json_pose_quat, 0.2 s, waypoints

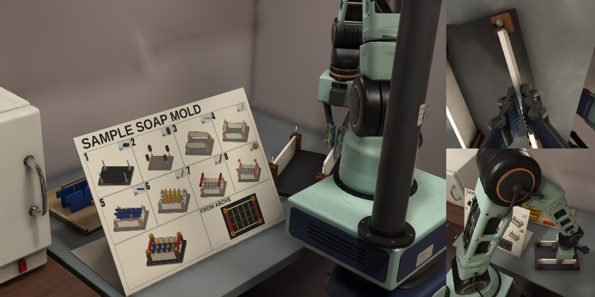R 293 -252 94, 1 1 -100, -92 -38 -1, 5. Base. Camera -543 996 796, 62 -65 -43, -71 -70 3
{"arm": {"position": [0.293, -0.252, 0.094], "rotation": [0.006, -0.831, 0.556, -0.003], "gripper": 0.005}, "base": [0.000, 0.000, 0.000]}

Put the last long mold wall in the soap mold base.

{"arm": {"position": [0.293, -0.252, 0.089], "gripper": 0.000}}
